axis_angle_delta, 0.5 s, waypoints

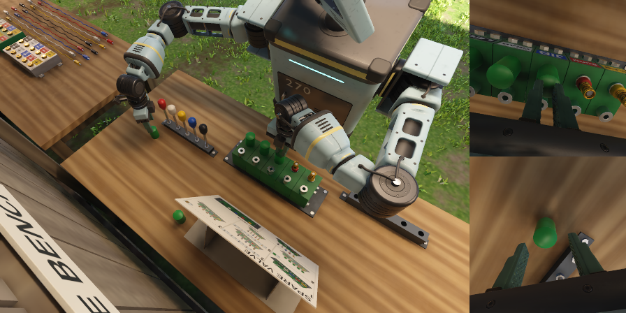R 423 -526 80, 0 1 -100, -72 -70 0, 56. L 273 4 156, 1 0 -100, 1 100 0, 15. Base. Camera 741 174 904, -41 -33 -85, -59 81 -3

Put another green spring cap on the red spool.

right position: 0.3 0.2 -3.9; rotation: 0.15 -0.98 -0.10 0.1
left position: 0.5 2.0 9.0; rotation: 0.24 0.59 0.77 0.7; gripper: 1.4
base: 0.0 0.0 0.0
